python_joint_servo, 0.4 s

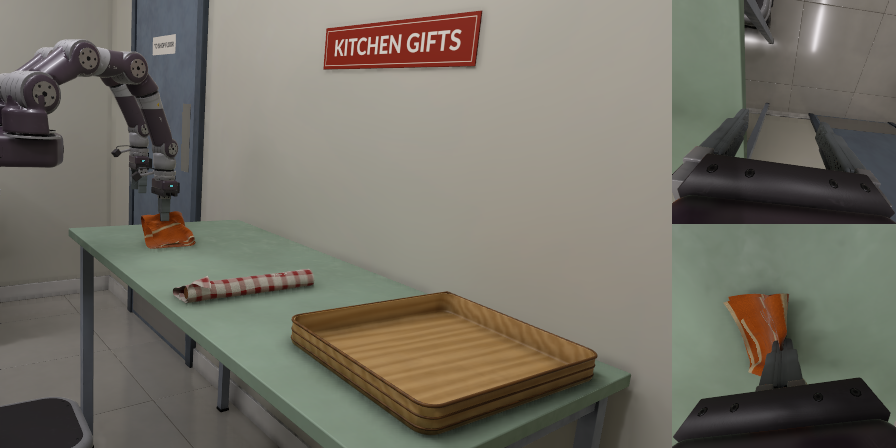R joints -24 51 29 75 -2 25 20, 459 -18 82, 0 -2 -100, -9 100 -2, 3. L joints 22 51 20 79 0 30 -23, 482 357 121, 0 -1 -100, 1 100 -1, 94. Torso joints 840. Base. Camera -131 -1811 444, 57 80 -18, 82 -57 8
right.servo_j([-0.412, 0.890, 0.503, 1.312, -0.036, 0.440, 0.351])
right.gripper.move(0.003)
left.servo_j([0.381, 0.892, 0.341, 1.377, 0.008, 0.531, -0.394])
left.gripper.move(0.094)
torso.move(0.840)
base.move(0.000, 0.000, 0.000)

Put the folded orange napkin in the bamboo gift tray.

right.servo_j([-0.367, 0.664, 0.479, 1.449, 0.000, 0.550, 0.274])
right.gripper.move(0.004)
left.servo_j([0.382, 0.893, 0.342, 1.377, 0.008, 0.530, -0.394])
